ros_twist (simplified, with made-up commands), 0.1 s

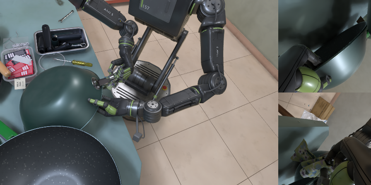R 465 12 134, 93 -23 -27, 13 93 -35, 0, tips 18 37 106, 19 51 108, 7 45 62, -10 42 56, -22 42 51. L 608 17 162, 31 -85 42, -7 42 91, 0, tips 15 -41 123, 20 -53 125, 5 -52 125, -12 -55 121, -27 -59 108. Camera 849 244 750, -53 -15 -83, -48 86 16

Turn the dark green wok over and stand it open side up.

right_twist: {linear: {x: -0.046, y: 0.023, z: 0.016}, angular: {x: 0.00, y: 0.00, z: 0.00}}
right_gripper: {position: 0.000}
right_thumb: {thumb_x: 0.000, thumb_y: 0.000, thumb_z: 0.000}
right_index: {index_x: 0.000, index_y: 0.000, index_z: 0.000}
right_middle: {middle_x: 0.000, middle_y: 0.000, middle_z: 0.000}
right_ring: {ring_x: 0.000, ring_y: 0.000, ring_z: 0.000}
right_little: {little_x: 0.000, little_y: 0.000, little_z: 0.000}
left_twist: {linear: {x: 0.000, y: 0.000, z: 0.000}, angular: {x: 0.00, y: 0.00, z: 0.00}}
left_gripper: {position: 0.000}
left_thumb: {thumb_x: 0.000, thumb_y: 0.000, thumb_z: 0.000}
left_index: {index_x: 0.000, index_y: 0.000, index_z: 0.000}
left_middle: {middle_x: 0.000, middle_y: 0.000, middle_z: 0.000}
left_ring: {ring_x: 0.000, ring_y: 0.000, ring_z: 0.000}
left_little: {little_x: 0.000, little_y: 0.000, little_z: 0.000}
